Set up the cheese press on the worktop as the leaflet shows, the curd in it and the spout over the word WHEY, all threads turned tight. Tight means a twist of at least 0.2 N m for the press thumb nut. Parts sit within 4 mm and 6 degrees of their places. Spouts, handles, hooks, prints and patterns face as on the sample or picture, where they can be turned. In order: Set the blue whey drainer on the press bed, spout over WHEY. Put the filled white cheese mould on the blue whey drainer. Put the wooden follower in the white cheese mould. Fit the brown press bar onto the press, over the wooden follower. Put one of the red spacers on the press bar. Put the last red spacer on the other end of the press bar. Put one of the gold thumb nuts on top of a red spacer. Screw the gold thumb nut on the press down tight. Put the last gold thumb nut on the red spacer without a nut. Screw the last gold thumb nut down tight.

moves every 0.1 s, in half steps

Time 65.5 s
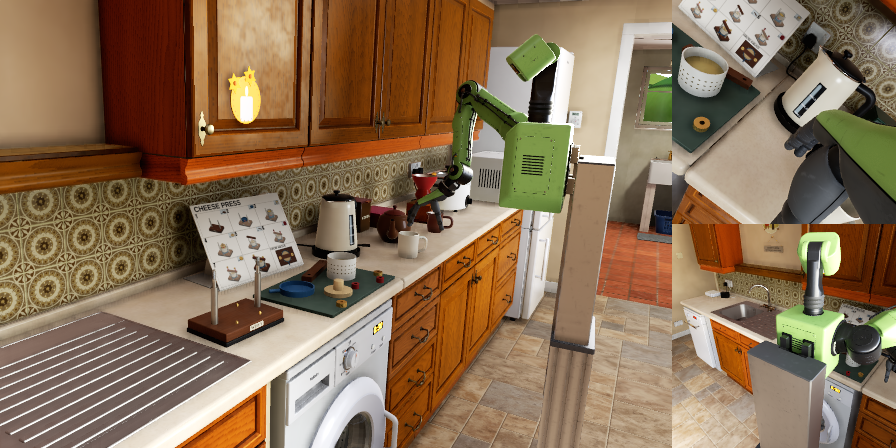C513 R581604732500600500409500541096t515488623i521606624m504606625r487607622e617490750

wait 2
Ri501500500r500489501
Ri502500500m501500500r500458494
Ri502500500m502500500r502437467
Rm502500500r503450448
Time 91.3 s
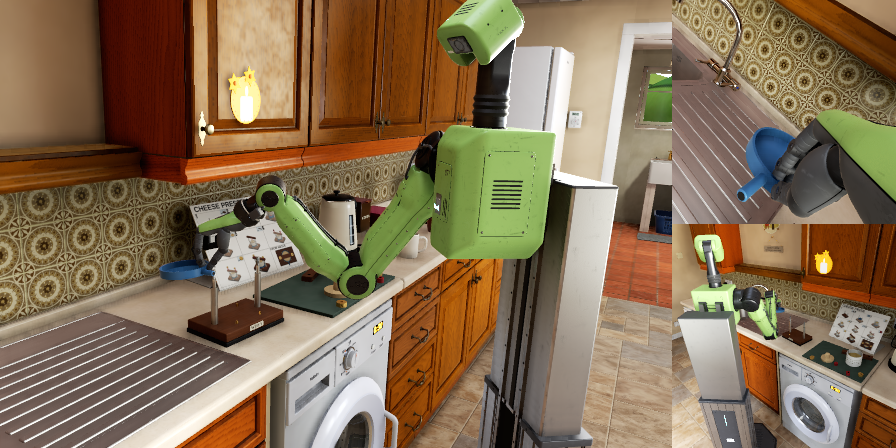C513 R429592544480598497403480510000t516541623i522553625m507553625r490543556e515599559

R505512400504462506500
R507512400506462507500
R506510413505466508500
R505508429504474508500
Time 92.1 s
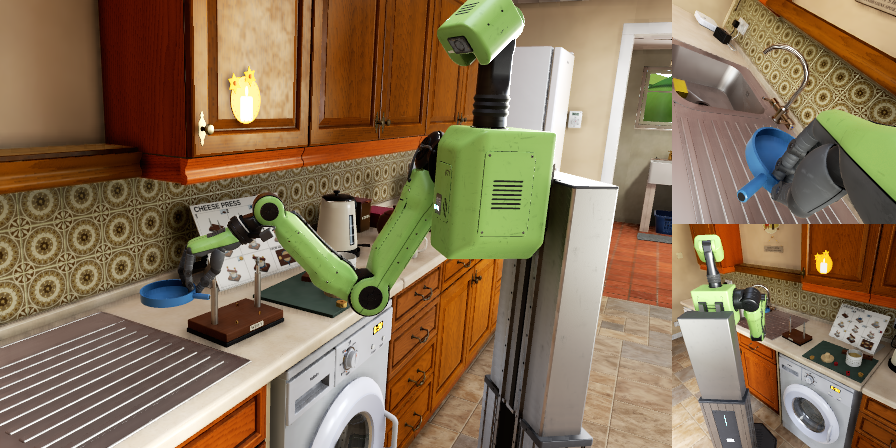C513 R429595520475597494406474476000t515541623i522553625m507553625r490543556e519601539

hold
R505498527499510502500
R510498561499518504500
R516498591498526506500
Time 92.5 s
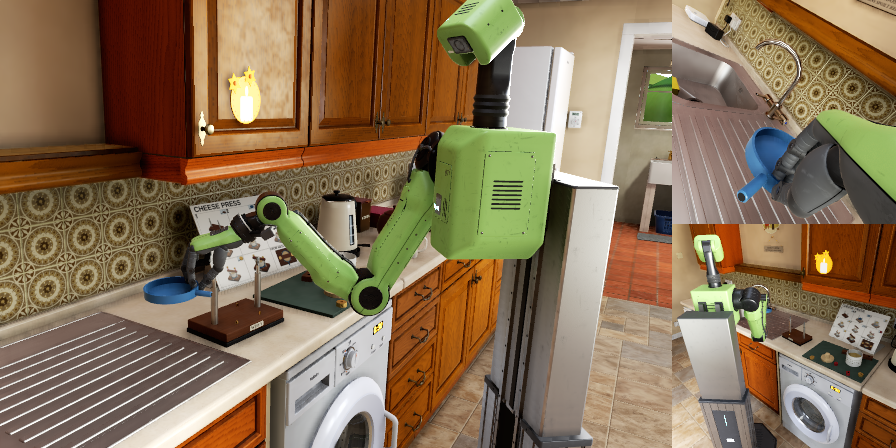C513 R430595525474596495405473482000t515541623i522553625m507553625r490543556e520602544

R517496604498530506500m498479485
R518496609500530506500
R516496606500530506500
R518496607502530507500
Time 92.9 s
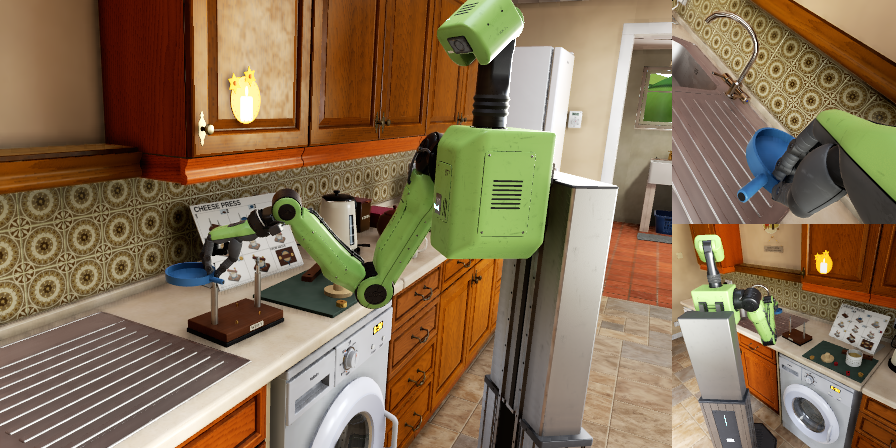C513 R434594547469595501405469503000t515541623i522553625m506553624r490543556e525604564

R518494607502530507500
R519494609502530507500
R519494609501530509500
R518498607501528509500
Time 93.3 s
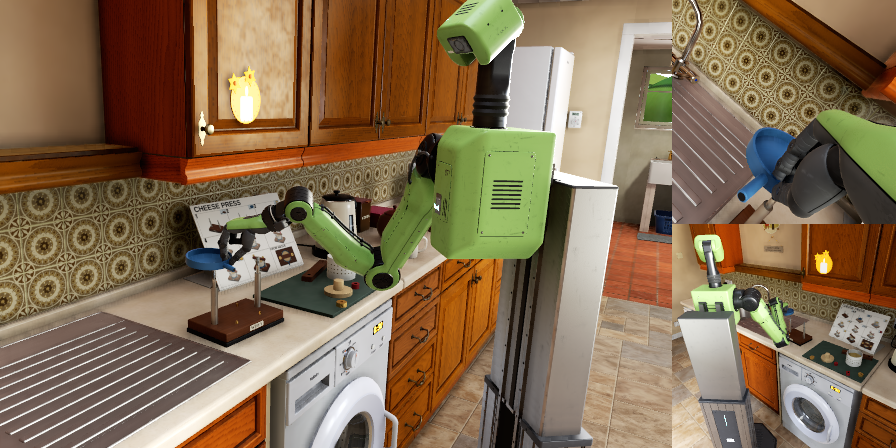C513 R438594569465593509410464523000t515541623i522553625m506553624r490543556e532600587

R517506604502526507500t500533482
R520528595502520505500
R524552579500514500500
R526576550498502495500
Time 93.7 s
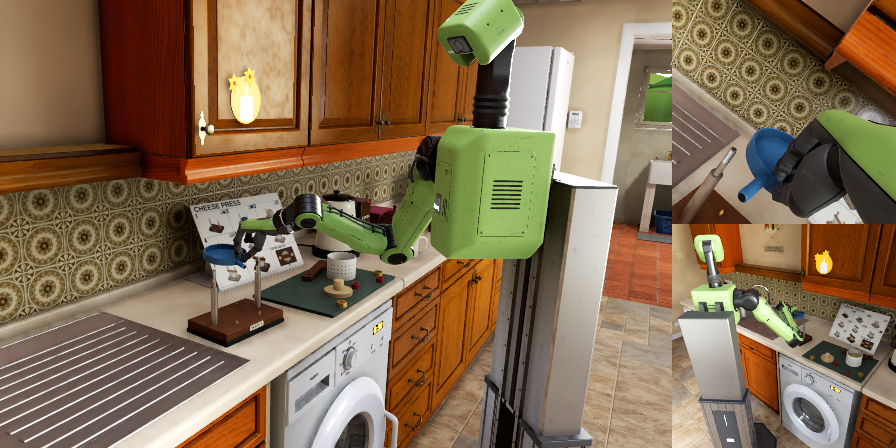C513 R443600589464592515415461536000t515541623i522553625m505553624r490543556e543590608

R528590521498492493500
R528598504496486492500
R527598497496484492500
R518586498498484495500
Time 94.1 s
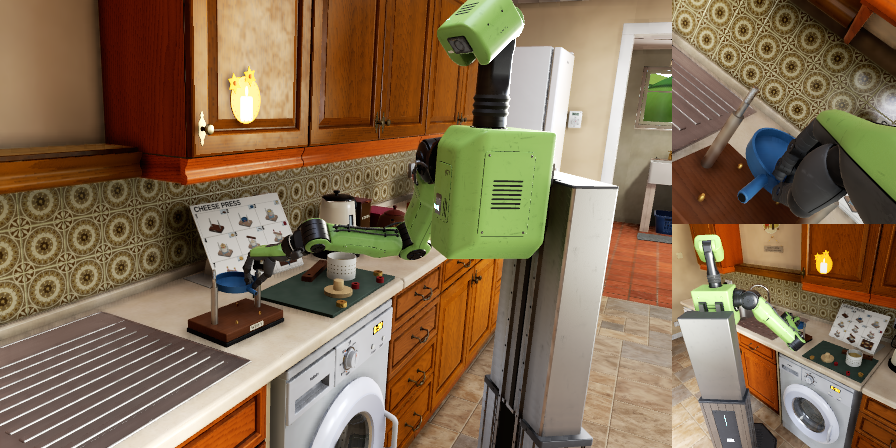C513 R449620591468594510411466530000t514541623i522553625m505553624r490543556e554589611

R509566499499486497500
R503536499
R503512499
hold
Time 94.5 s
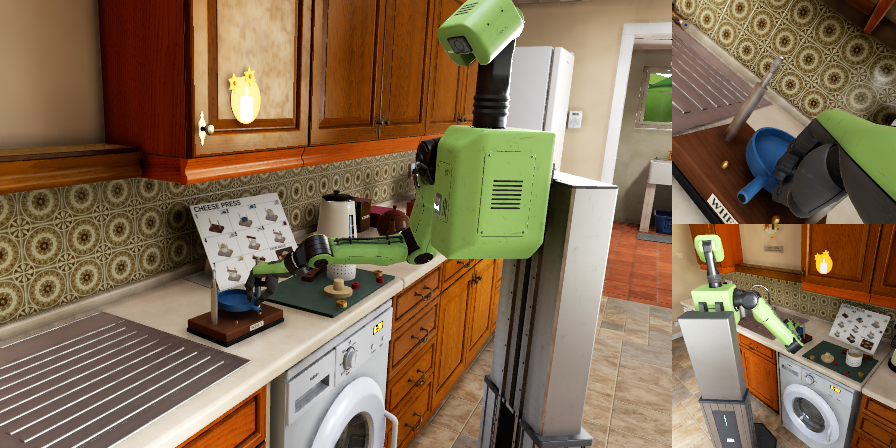C513 R450629591468595507409467524000t514541623i522553625m505553624r490543556e557591609

hold
hold
hold
hold
R498496499
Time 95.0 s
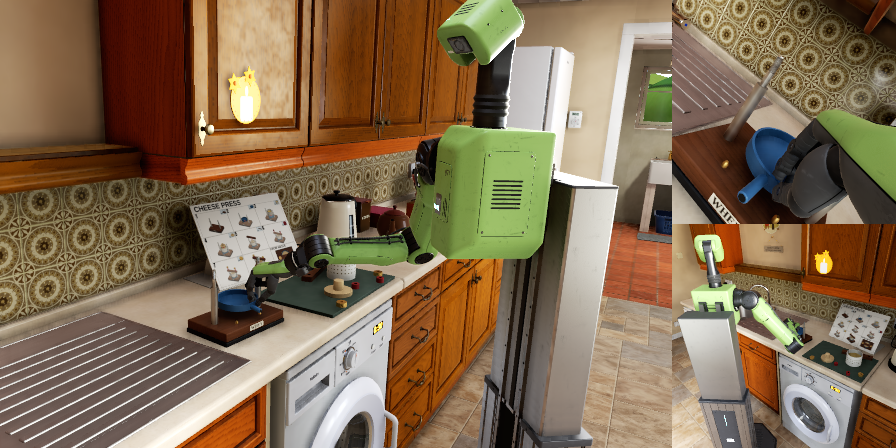C513 R450629591468595507409468524000t514541623i522553625m505553624r490543556e557591609

hold
hold
hold
R500502494498504499500t499533482
R500506487495508496500
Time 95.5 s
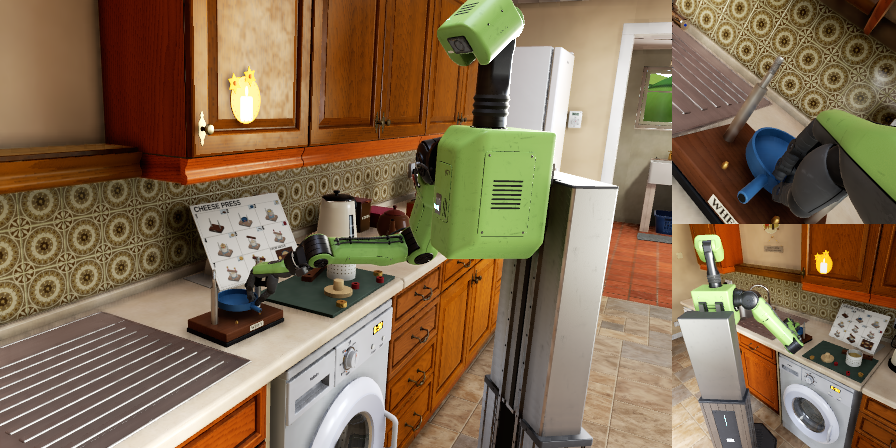C513 R450629591469595507409468525000t514541623i522553625m505553624r490543556e557591608

R500508483493510495500
R501506485493510495500
R501510492495506496500
R501514496
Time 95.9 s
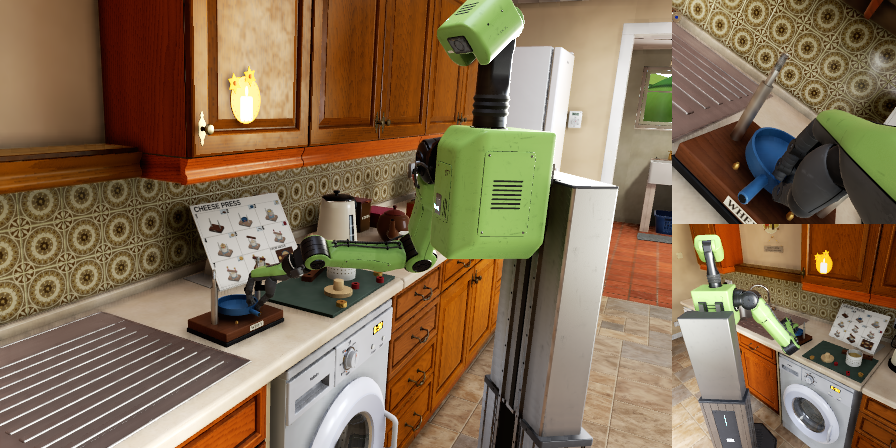C513 R450631588472596505410472533000t514541623i522553625m505553624r490543556e556595604

R500514500
R499510502500498500500
R497506501
R497502503
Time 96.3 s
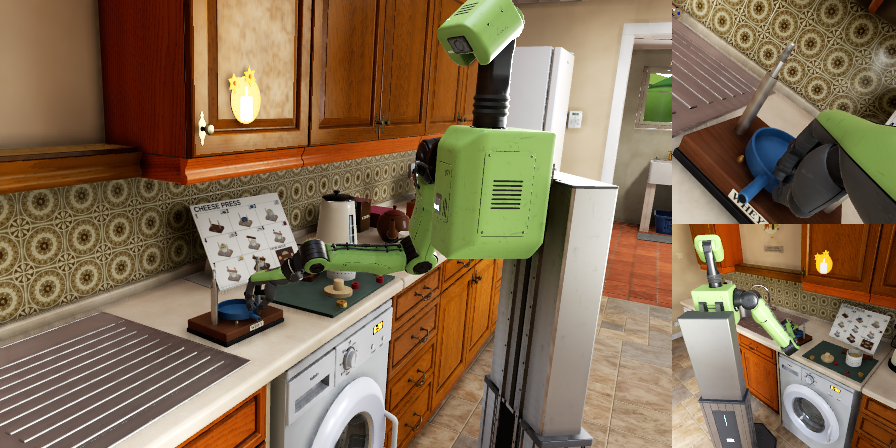C513 R450634588473596504409473532000t514541623i522553625m505553624r490543556e556596603

R499502504503494503500
R502506505504488506500
R506510507504486508500
R504510508504486508500
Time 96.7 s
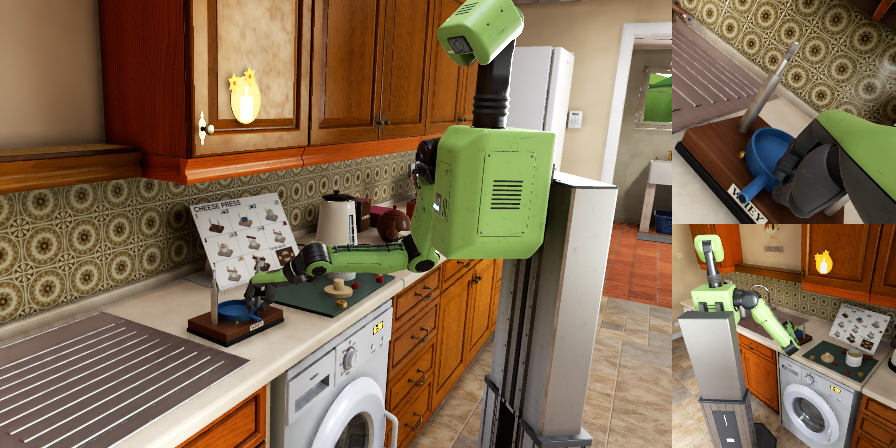C513 R450635589470595504408469525000t514541623i522553625m505553624r490543556e558594605

R502506505
hold
R500502500
hold
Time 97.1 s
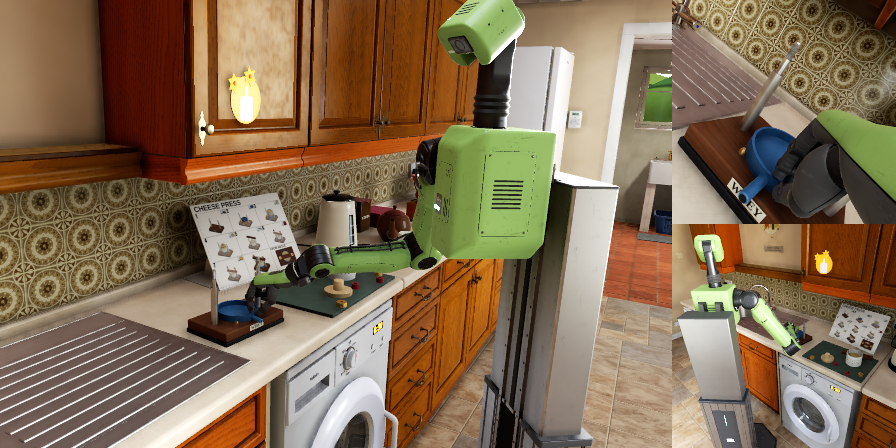C513 R450636589468595504408468521000t514541623i522553625m505553624r490543556e559593606

Rt499525488i498486494m499483489
Rt499509497i500495498m500494497
Rt500499500i500501500m500501500
Rt500498500i500502500m499502500
Rt499497500i499503500m499502500
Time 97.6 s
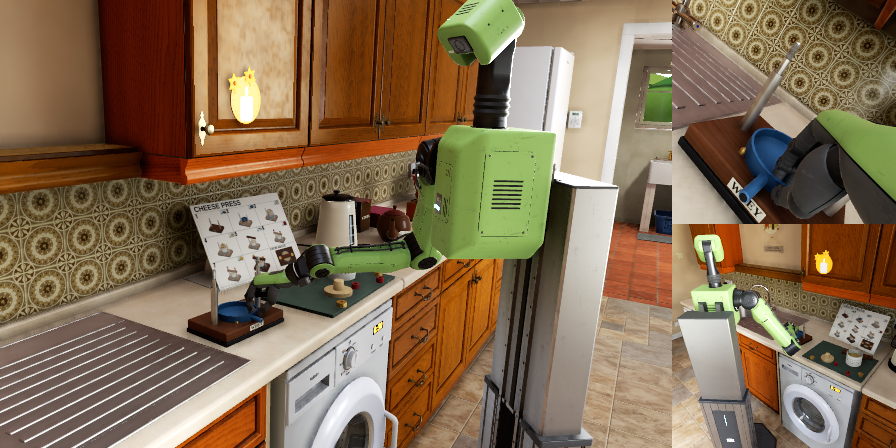C513 R451636589468595504408468522002t515539623i523556626m506556625r490543556e559593606

Rt499496500i499503500m499503500
Rt500494501i500505500m500505500r500498504
Rt500492501i501504500m501504500r500497506
Rt501492502r500497507
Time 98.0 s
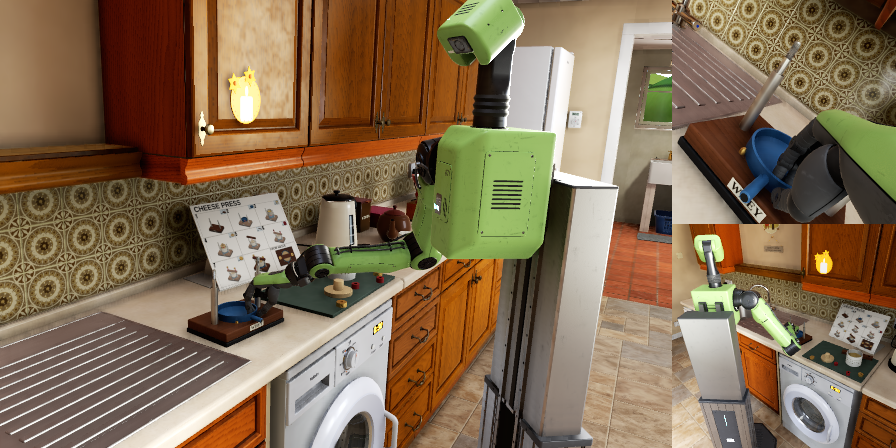C513 R450636589468595504408468522007t514537623i522560625m505560625r490542558e559593606

R500490500t501491502i501501500r500499505
R500474500500504500500t501491502i501500500r500500504
R498450499500508500500t500495501
R498430499500514500500t500502500
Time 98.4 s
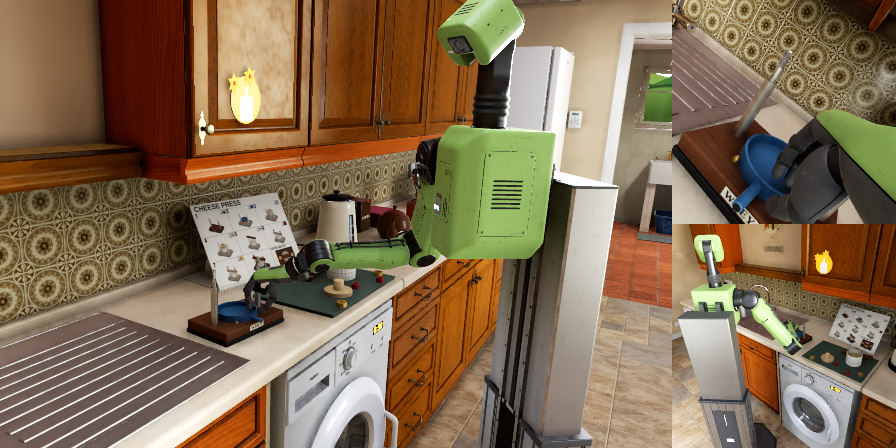C513 R450631590468594505409467524018t515528625i524561625m506561625r490540565e558592608

R499410497500520500500t500504500
R500396496500526500500
R501392498502530501500
R501396498500528500500
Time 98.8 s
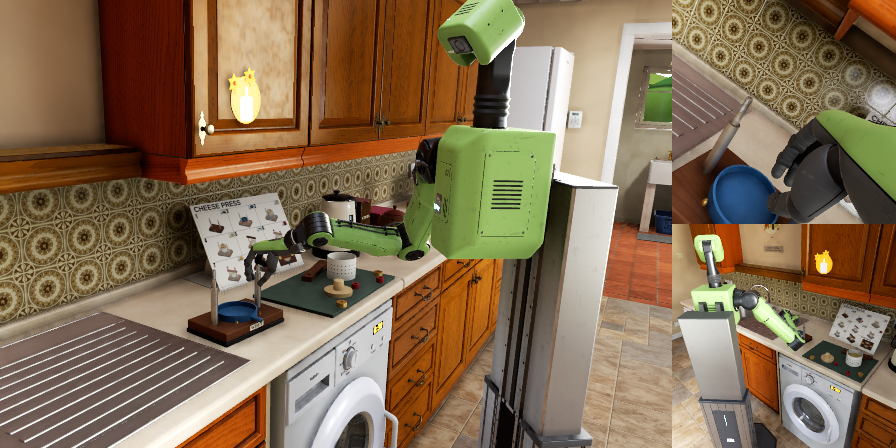C513 R450610589469594511414467540015t515532625i524561625m506561625r490540566e550589611

R499410497500524500500
R498430499501518498500
R500462500
R502486501
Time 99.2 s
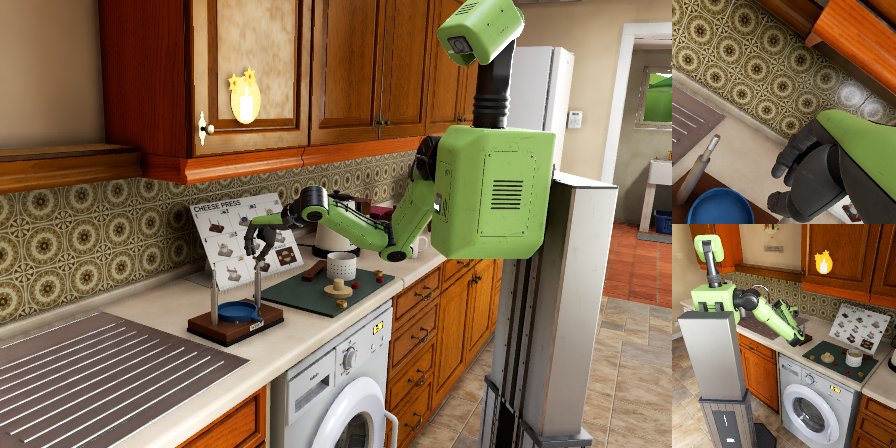C513 R450595589471594515420467551014t515532625i524561625m506561625r490540566e541589607

R501498503500500500500
hold
Ri500501500
Rt499493501i501511501m500505501r500500501
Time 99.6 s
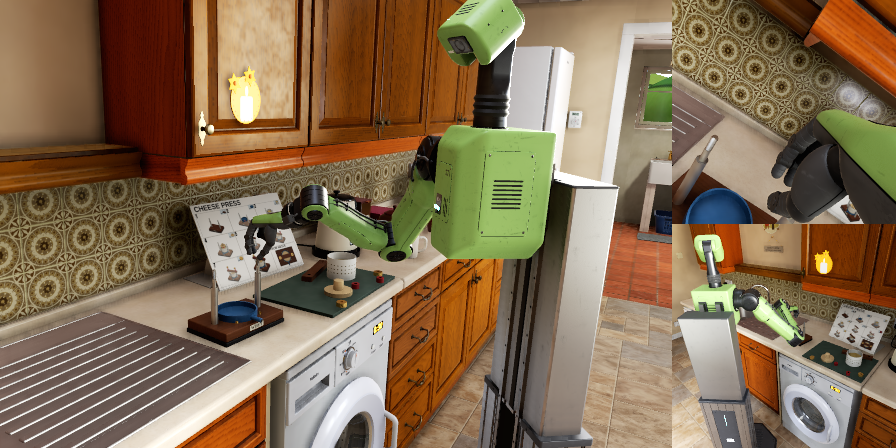C513 R450595589471594515420467551014t515532625i524561625m506561625r490540566e541589608

Rt498471502i501535499m500522502r499502516
Rt500448493i500554490m500548495r497525542
Rt499445483i498553482m498558485r497561546
Rt498461481i496533484m498541485r498586519
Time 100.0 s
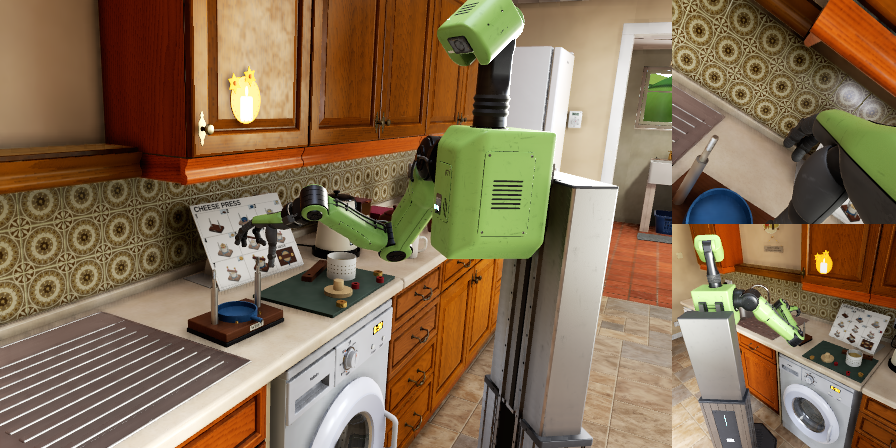C513 R450595589471594515420467551096t515484620i524614618m506607622r487564609e541589608

Rt500480486i497515489r500565496
Rm499509493
Ri500502498r501509494
Rt501499499 B500500499
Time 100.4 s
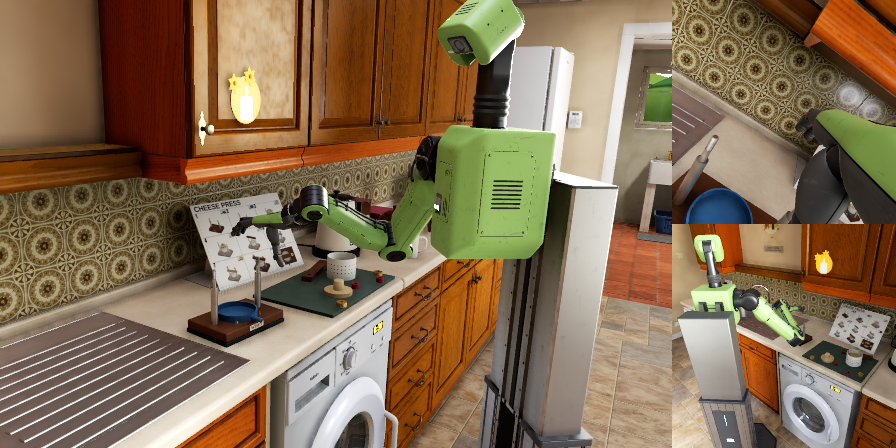C513 R450595589471594515420467551096t515464607i521629607m504629609r487629605e541589608

Rr500502499 B500500492
B500500480
R502500501500500500500 B500500465
B500500452
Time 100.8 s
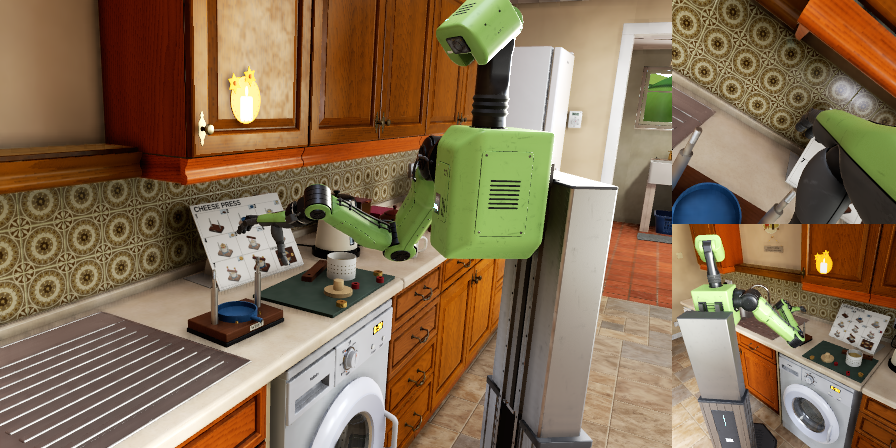C513 R454595596472594517423467555096t515464607i521630607m504630608r488631604e546589610

R503500503 B500500441
B500500432
R502500501 B500500426
B500500423
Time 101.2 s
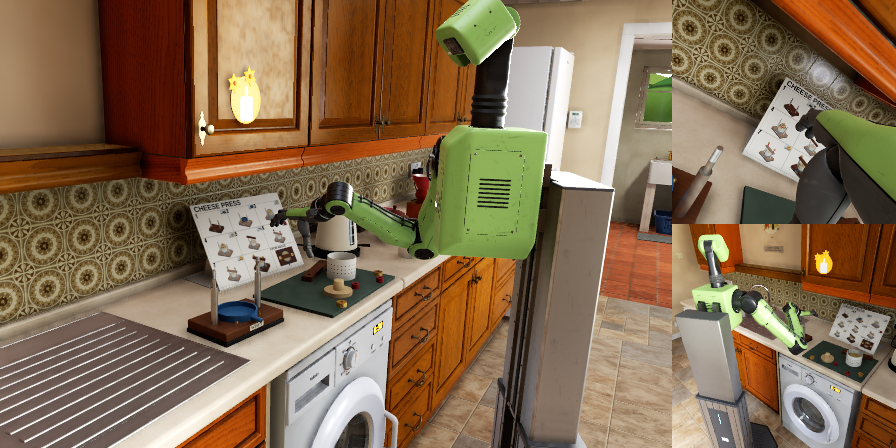C513 R473595619475594522435467568096t515464607i521630607m504630608r488631604e565589616

B500500424
B500500427
B500500433
B500500442
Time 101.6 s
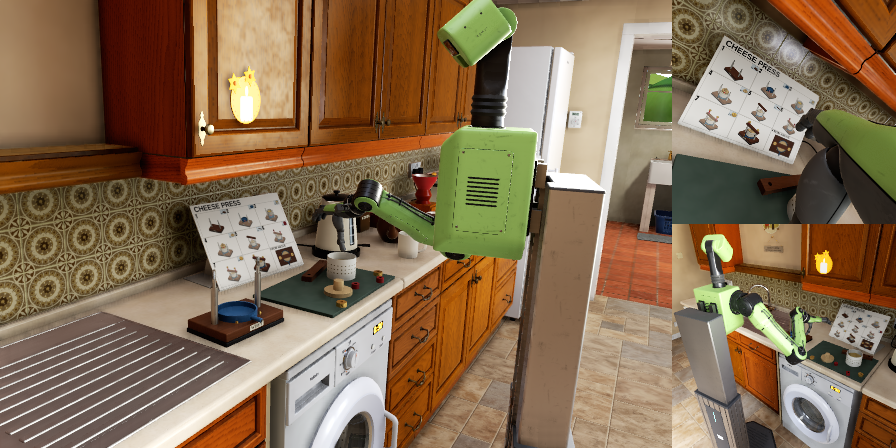C513 R498595641480594527451467581096t515464607i521630607m504630608r487631604e587589617

B500500453
B500500466
R498498499 B500500480
R496498499
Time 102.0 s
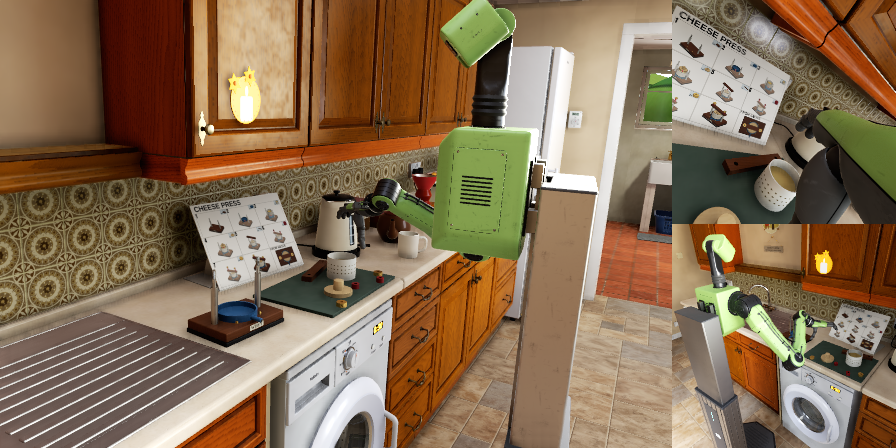C513 R512595649483594529460467585096t515464607i521630607m504630608r487631604e598589616

hold
hold
hold
R500500500
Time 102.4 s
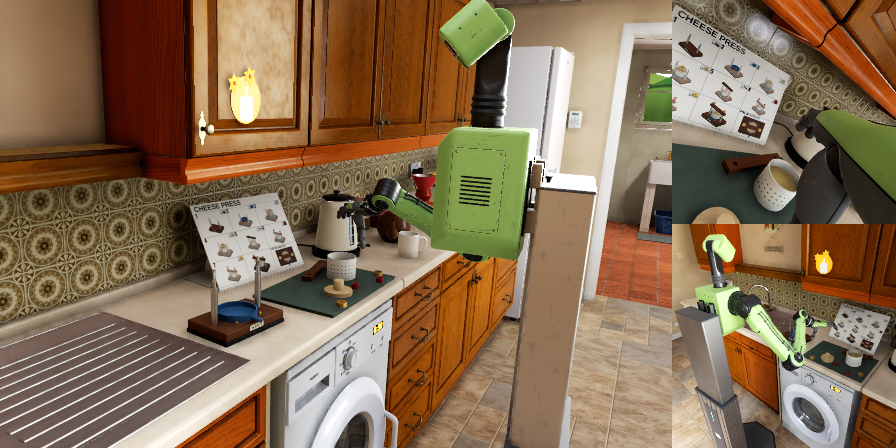C513 R512595649483594529460467586096t515464607i521630607m504630608r487631604e598589616

hold
hold
R492514529497508497500t500505505i500493506m500493506r500493506
R487528559493518495500t500512509i500488510m500488510r500488510
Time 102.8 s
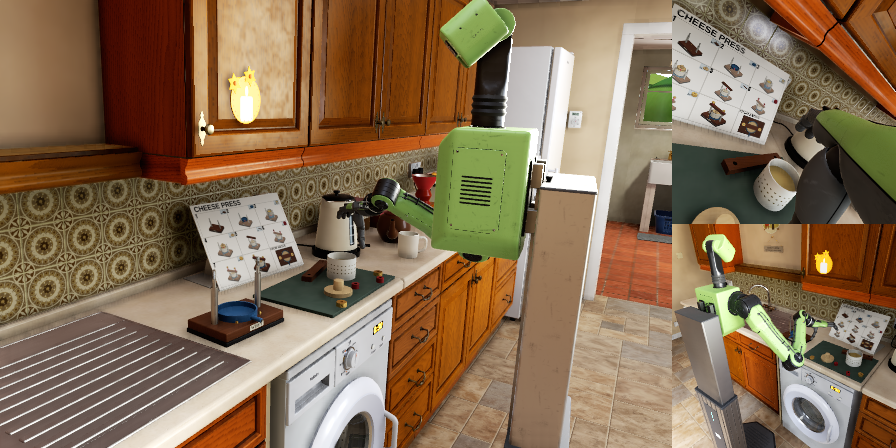C513 R511596651485595528461468587096t515465608i521628608m504629609r488630606e597589616

R482540585489524494500t500512509i500488510m500488510r500488510
R479546599486526493500t500509507i500489508m500489508r500489508
R479546603486526493500t500506504i500494504m500495504r500495504
R484544603486526493500m500497502r500496502
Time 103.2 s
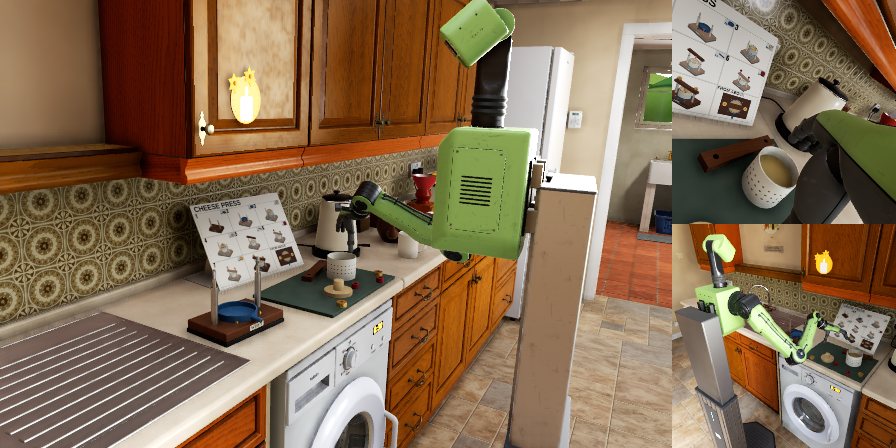C513 R508606670494598520476479595096t515478618i521614620m504615621r488616617e584590617

R487542600485524494500t500502501i500497501m500498500
R490538597484522496500t500506501i500490503m500494501r500499500
R493536589484520496500t500497499i499500500m500499500
R496532581485518499500t500504501i500499501m500499501
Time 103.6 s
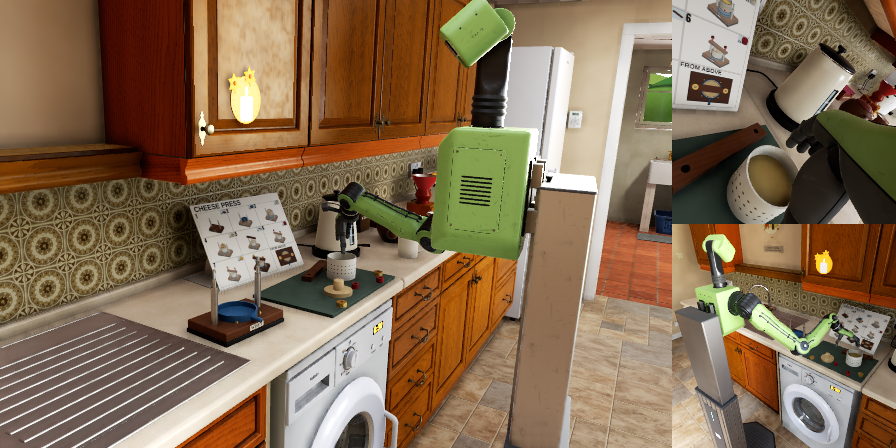C513 R505615689500600509492491599096t515482619i521608622m504611622r488614617e569584621

R499528572487516500500t500516504i500494502m500497501
R501522560489514502500t500500499i500503499m500502500
R502512535493508502500t500494498i500505498m500503499
hold
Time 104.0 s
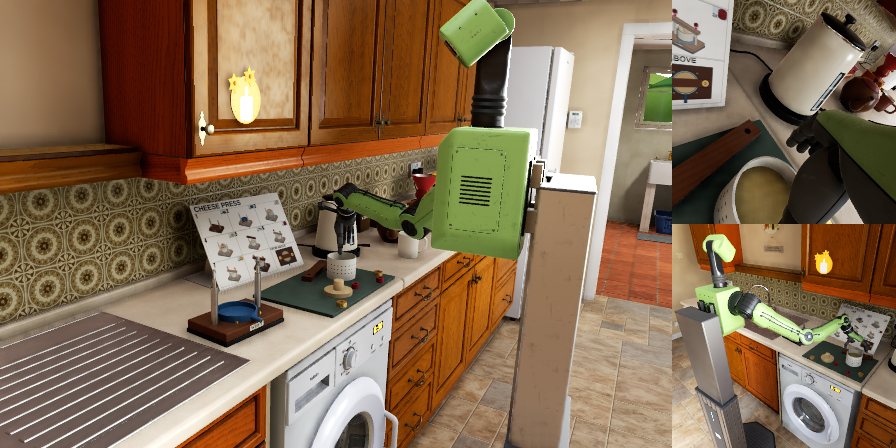C513 R505620701500600500501500600096t515484620i521611621m504613622r488614617e558576624

hold
hold
hold
hold
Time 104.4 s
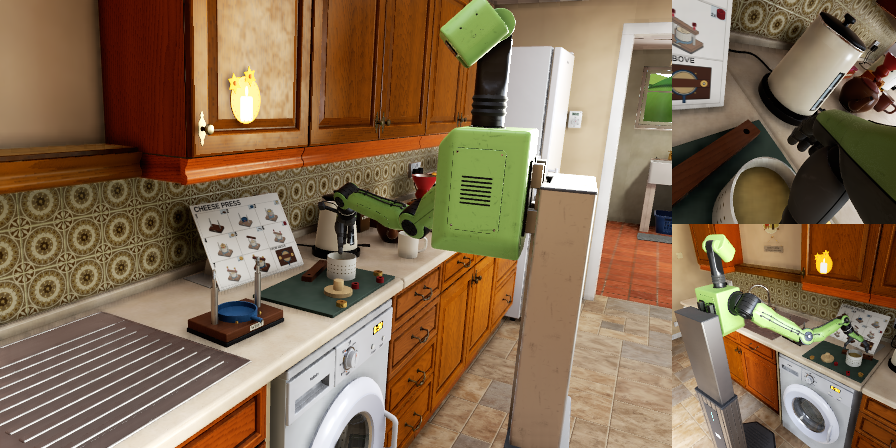C513 R505619701500600500501500600096t515480619i521613620m504614621r488614617e559576624

R502522501500498500500
R502540501500496500500
R500548500500494500500
R500540500500494500500
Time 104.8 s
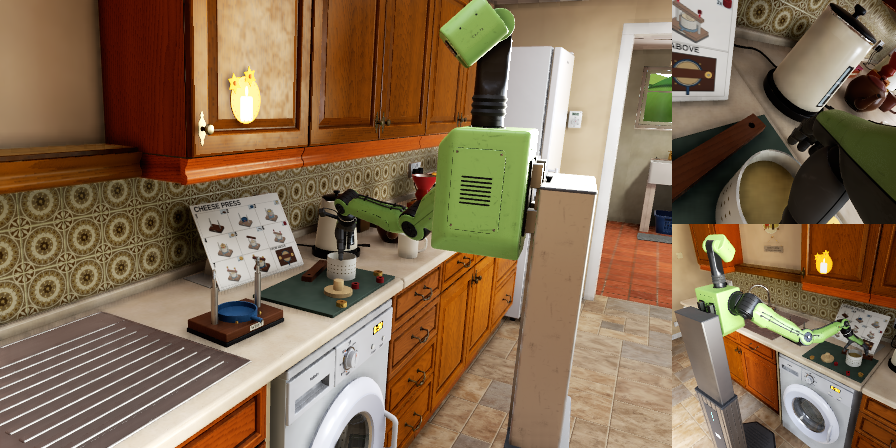C513 R505626701500600500499500600096t515480619i521613620m504614621r488614617e559577623

R500532500500494500500
R500522500
R501510498
R501502498
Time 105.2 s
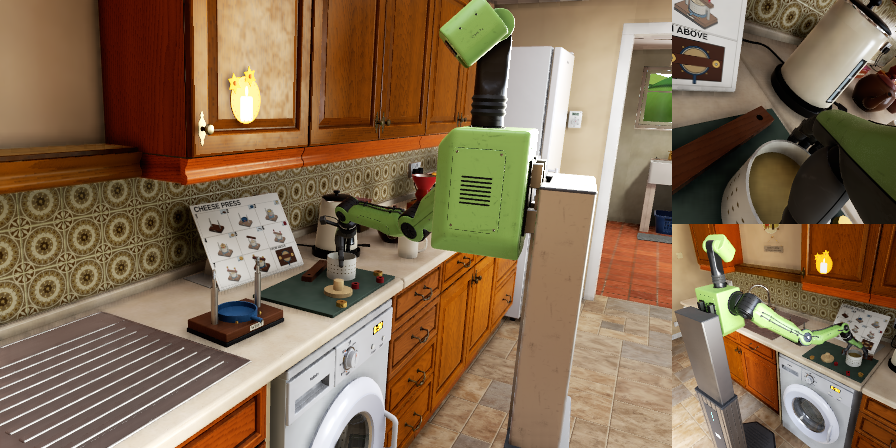C513 R506631701500600500496500600096t515480619i521613620m504614621r488614617e558578623

hold
Rt500504502i500496502m500496502r500497502
Rt500505503i500495503m500495503r500496503
R500500500i500495503m500495503r500496503
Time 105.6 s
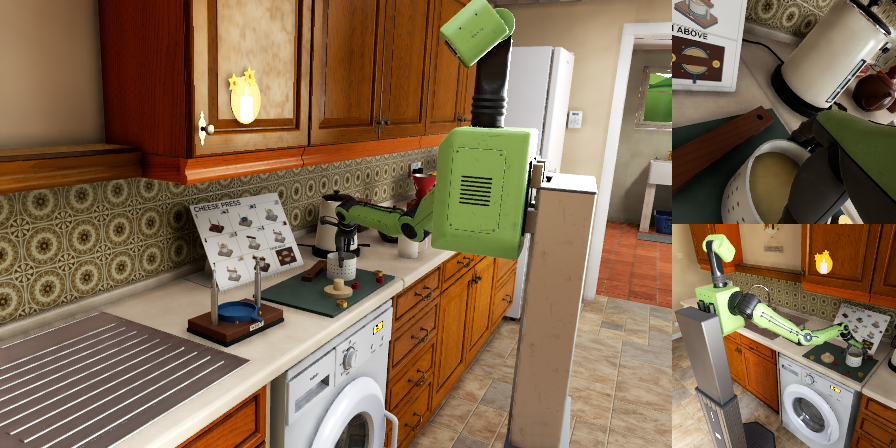C513 R506631701500600500496500600096t515484621i521609622m504610623r488611619e558578622

Rt500504502i500495502m500495502r500495503
Rt500504502i500495502m500495501r500494502
Rt500505502i500501500m500495501r500494501
Rt501500500m500496501r500495500
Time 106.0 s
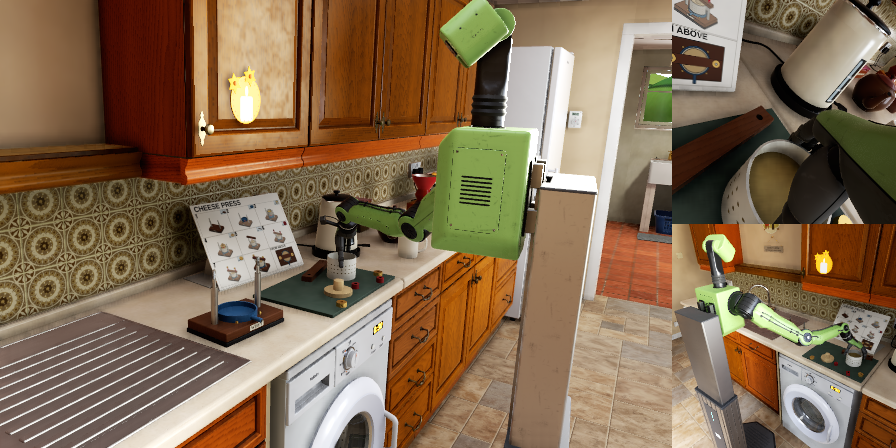C513 R506631701500600500496500600096t515485622i521609623m504604625r488604622e558578622

Rt500501500m500494500r500495500
Rr500495500
Rt500501500i500497501m500501500r500497500
Rt500514504i500491503m500499501
Rt501527505i500485504m500494501
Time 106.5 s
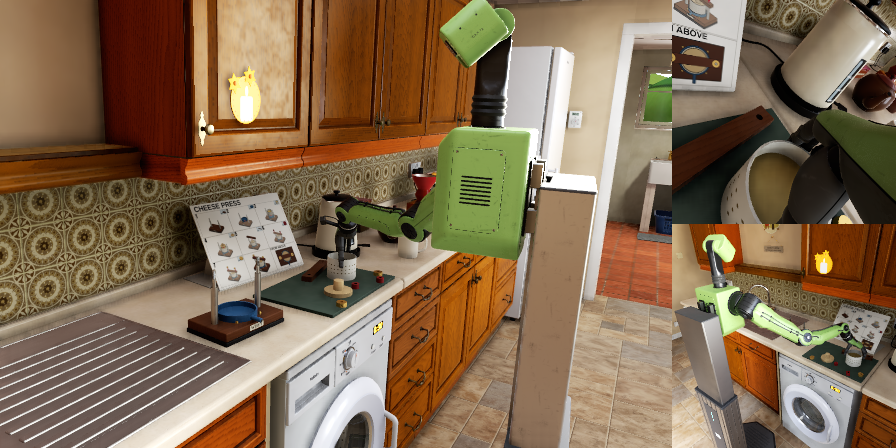C513 R506631701500600500496500600096t515487622i521607624m504602625r488599622e558578622

Rt501536504i500481504m500490500
Rt501532503m500489500
Rt501533504i499478505m500484500r500496500
Rt501531503
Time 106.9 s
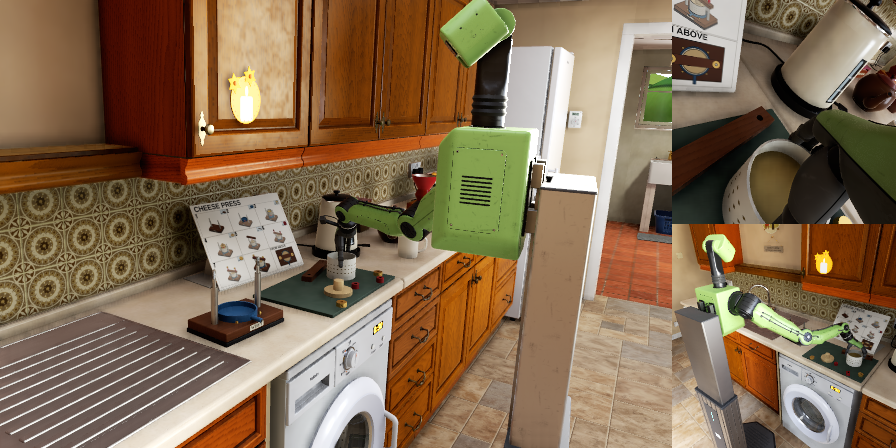C513 R505631701500600500496500600096t515492624i521606624m504602625r488598622e558577623

Rr500495501
R503502497
R503490499502502501500
R500474496
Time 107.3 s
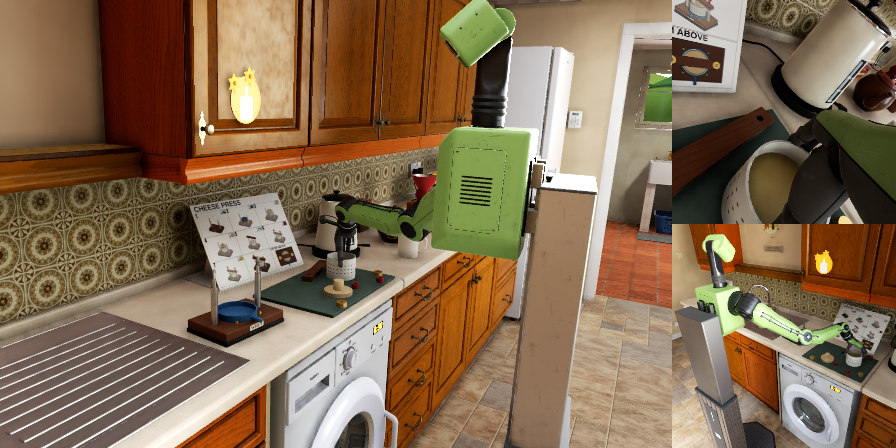C513 R505630701500600499497501600096t515491624i521606624m504600626r488596622e558578623

R485452484503498499500t501535504m501486500r500499500
R467440467501490498500
R445442448500480500500
R427456433500474500500
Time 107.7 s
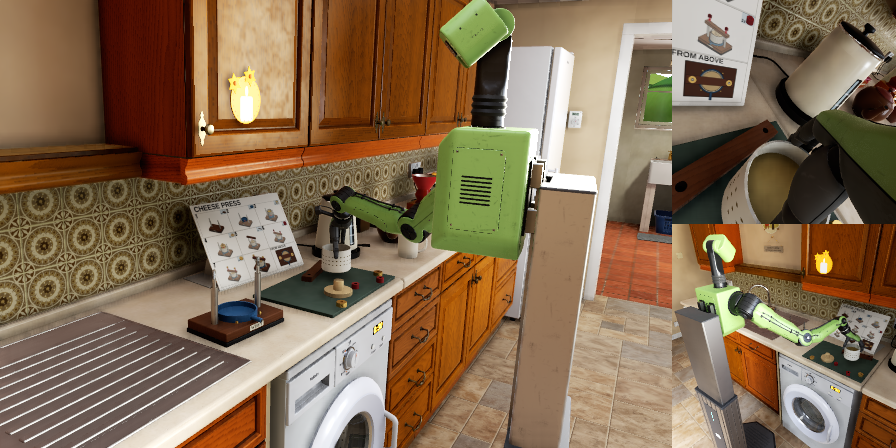C513 R499621695501600500490500600096t515489623i521605624m504600626r487596622e557579621

R419468425500468500500
R419476425500466500500
R419478425500466500500
R419480423499466502500
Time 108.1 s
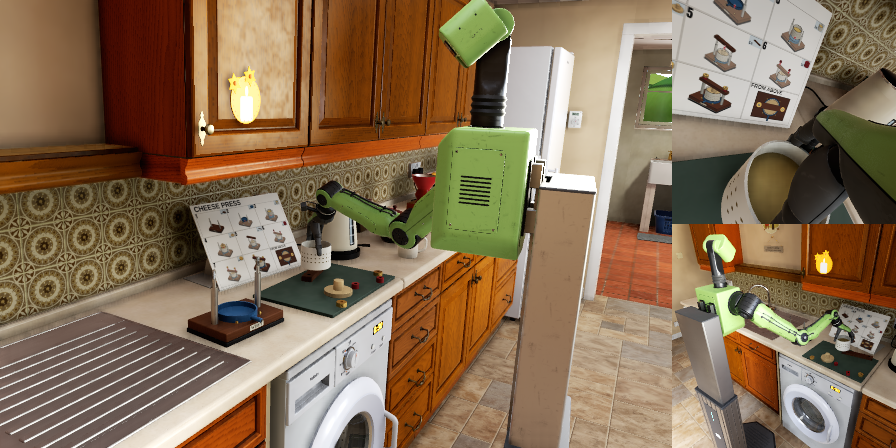C513 R482615680500600500467500594096t515489623i521605624m504600626r487596622e550582615

R420480422500464500500t500535504i499479505m500487500
R419482419500464500500
R419482419500466500500
R422482418500466500500
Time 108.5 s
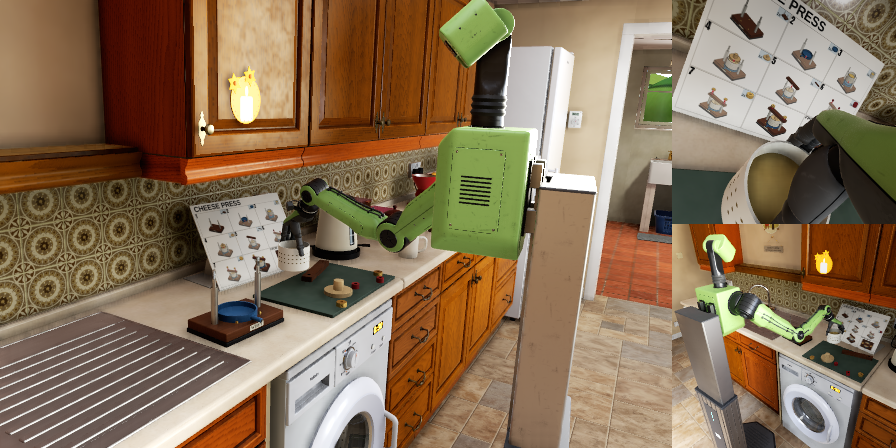C513 R465612664500600500444500583096t515489623i521606624m504600626r487596622e541582608

R423480419500466500500
R423482419500468500500
R424482417499468502500
R425482415500468500500
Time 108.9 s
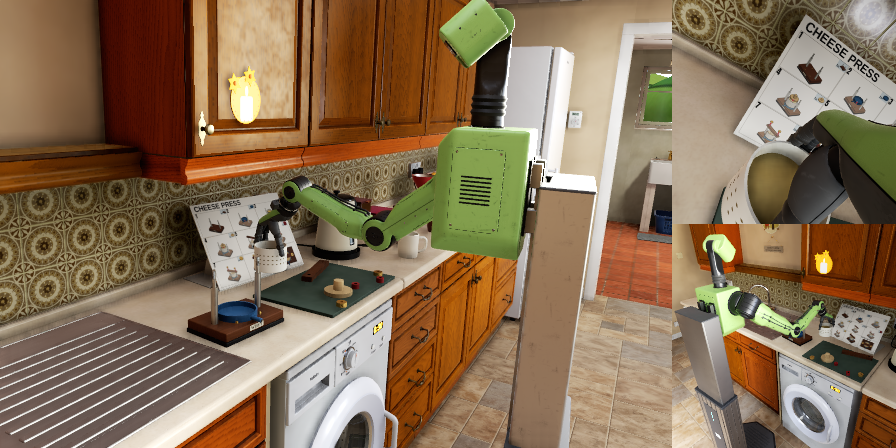C513 R449609648500600500425500567096t515489623i521606624m504600626r487596622e531580600

R427482414500468500500
R432482413500470500500
R438484409500470500500
R443486406499472502500
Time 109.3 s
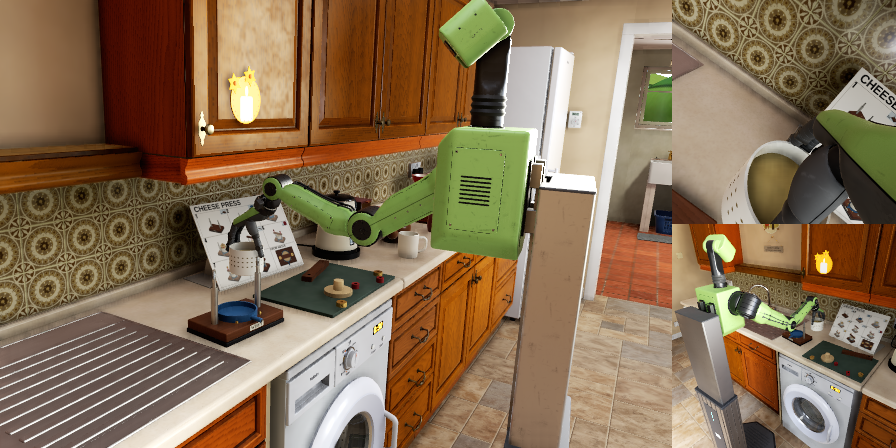C513 R434606630501600500412501548096t515489623i521606624m504600626r487596622e521575591

R454490400499472502500
R469496393500470500500
R493504391500470500500
R516514393500472500500t500535504i498479505r501498500
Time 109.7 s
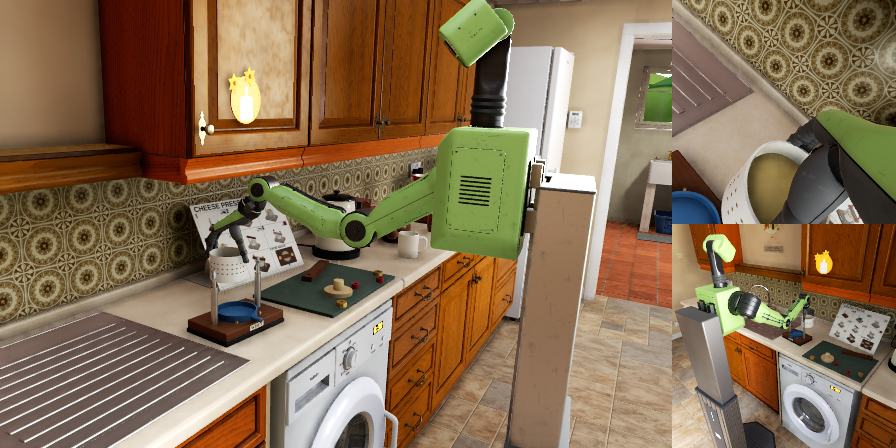C513 R427606609500600500404500528096t515489623i521606624m504600626r487596622e517576581

R544520403500476500500
R559524420500480500500
R549538448500486500500
R527546474
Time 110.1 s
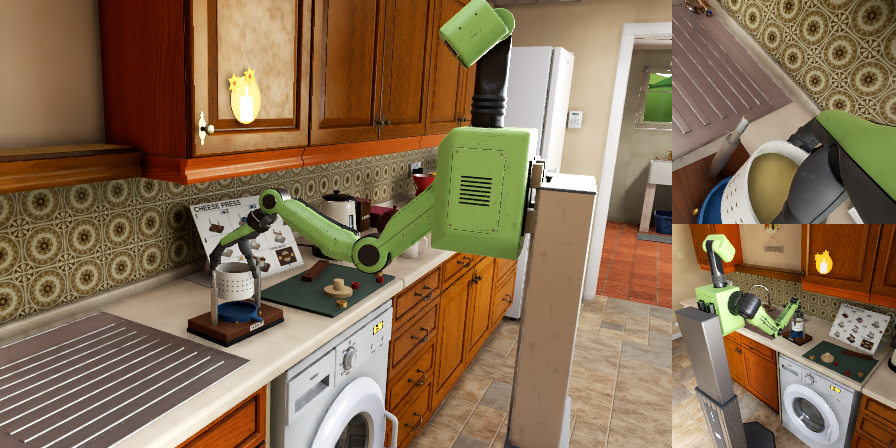C513 R436612592500600500401500513096t515489623i521606624m504600626r488596622e525588570

R510532491
R503512499499500497500
hold
hold
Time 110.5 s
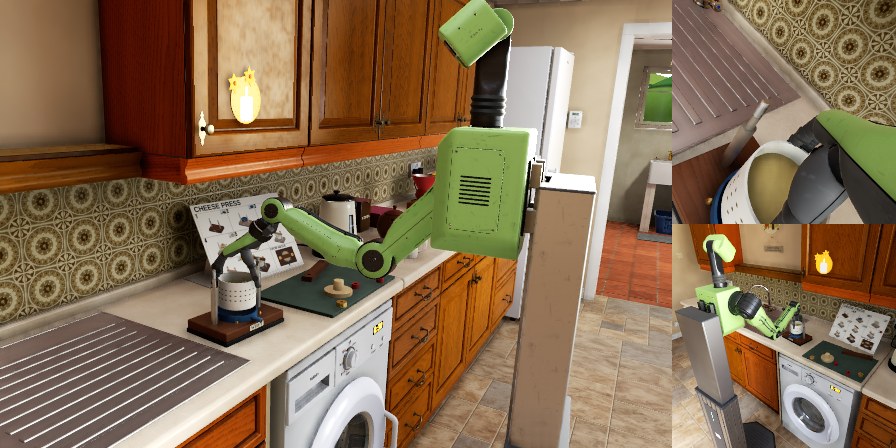C513 R437616591501600500401501513096t515489623i521606624m504600626r488596622e527590569

hold
hold
R497504501500502500500
R495512502498502499500
